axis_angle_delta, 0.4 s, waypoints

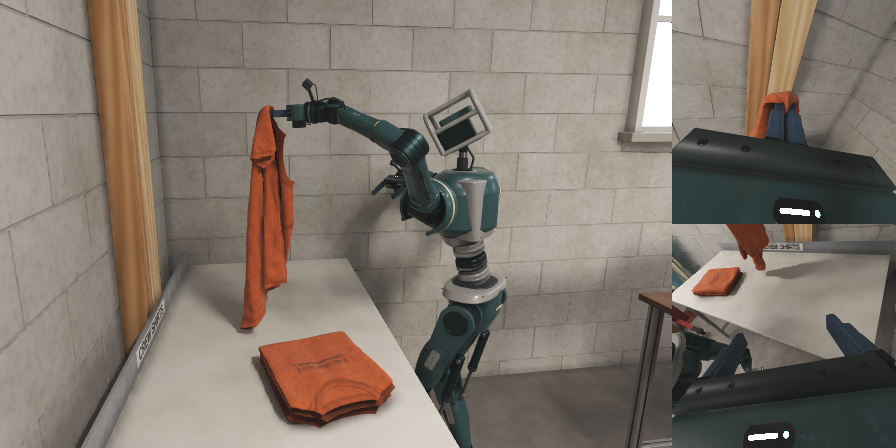R 485 -239 1162, 17 87 -47, 98 -19 0, 110. L 461 499 1516, 90 43 -4, 43 -90 0, 3. Base. Camera -611 1584 1527, 58 -78 -23, -80 -60 0

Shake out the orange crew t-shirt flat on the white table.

right position: 0.0 0.1 0.0
left position: -1.9 2.1 -3.4; rotation: 0.39 -0.92 0.03 11.0; gripper: 0.0
